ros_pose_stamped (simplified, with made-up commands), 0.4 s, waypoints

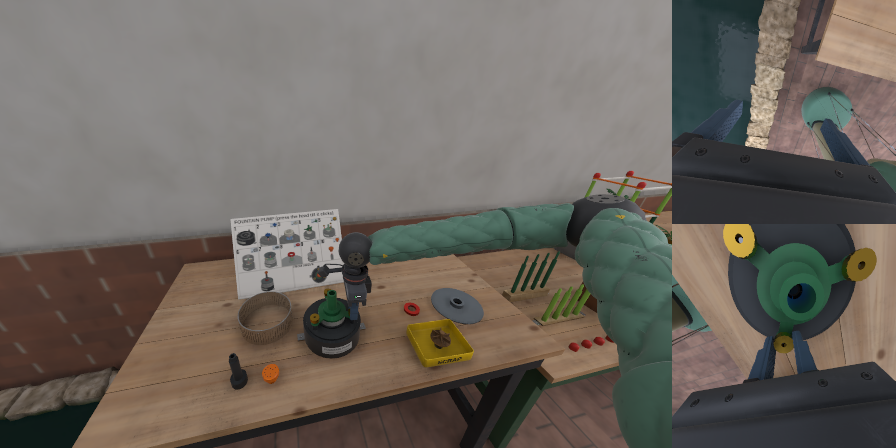R 631 -175 114, 0 0 -100, 99 -13 0, 25. L 387 578 342, 0 0 -100, 0 -100 0, 110. Base. Camera 148 -17 642, 88 -19 -44, -21 -98 0
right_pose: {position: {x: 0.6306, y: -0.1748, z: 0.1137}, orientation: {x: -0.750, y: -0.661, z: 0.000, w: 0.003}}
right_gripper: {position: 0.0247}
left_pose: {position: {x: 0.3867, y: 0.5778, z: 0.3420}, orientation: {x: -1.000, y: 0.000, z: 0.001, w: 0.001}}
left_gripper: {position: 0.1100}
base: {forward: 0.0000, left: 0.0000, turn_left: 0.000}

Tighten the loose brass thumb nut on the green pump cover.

right_pose: {position: {x: 0.6314, y: -0.1740, z: 0.1136}, orientation: {x: -0.962, y: -0.275, z: -0.001, w: 0.002}}
right_gripper: {position: 0.0000}
left_pose: {position: {x: 0.3868, y: 0.5778, z: 0.3421}, orientation: {x: -1.000, y: 0.000, z: 0.000, w: 0.001}}
